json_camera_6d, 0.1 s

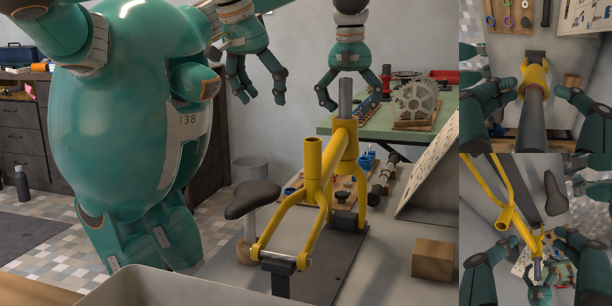R 60 -104 859, 31 81 50, -67 -19 72, 58, tips 0 -38 145, 12 37 147, -12 37 147. L 259 -93 1048, 5 95 30, 89 9 -45, 53, tips 0 36 133, 12 -34 134, -12 -34 134. Base. Camera 522, -6 -95 -30
{"right": {"position": [0.060, -0.104, 0.859], "rotation": [-0.674, 0.561, -0.481, -0.669, -0.186, 0.720], "gripper": 0.058, "thumb": [0.000, -0.038, 0.145], "index": [0.012, 0.037, 0.147], "middle": [-0.012, 0.037, 0.147]}, "left": {"position": [0.259, -0.093, 1.048], "rotation": [0.456, -0.288, 0.842, 0.888, 0.092, -0.450], "gripper": 0.053, "thumb": [0.000, 0.036, 0.133], "index": [0.012, -0.034, 0.134], "middle": [-0.012, -0.034, 0.134]}, "base": [0.000, 0.000, 0.000]}

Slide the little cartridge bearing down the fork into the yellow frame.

{"right": {"position": [0.060, -0.104, 0.860], "rotation": [-0.674, 0.560, -0.481, -0.669, -0.186, 0.720], "gripper": 0.058, "thumb": [0.000, -0.037, 0.145], "index": [0.012, 0.037, 0.147], "middle": [-0.012, 0.037, 0.147]}, "left": {"position": [0.269, -0.111, 1.066], "rotation": [0.456, -0.288, 0.842, 0.888, 0.094, -0.449], "gripper": 0.045, "thumb": [0.000, 0.031, 0.130], "index": [0.012, -0.029, 0.131], "middle": [-0.012, -0.029, 0.131]}, "base": [0.000, 0.000, 0.000]}
